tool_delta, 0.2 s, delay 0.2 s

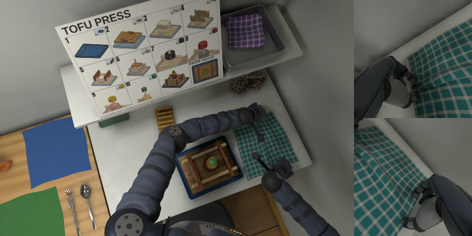R 420 1165 141, 0 100 1, 83 -1 56, 30, tips 15 14 125, 15 74 125, 7 43 74, -10 40 66, -21 39 60. L 354 1166 348, 1 100 0, -85 1 -52, 4, tips 16 -33 124, 16 -61 124, 6 -44 68, -10 -41 61, -22 -40 55. Base. Camera 1180, 1 96 30, 100 -1 0

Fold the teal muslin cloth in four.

R500500505500500500481t500508500i500500500m500500499r500500500l500500500 L500500503500500500503t499502500i499498501m500500503r500501502l501500502
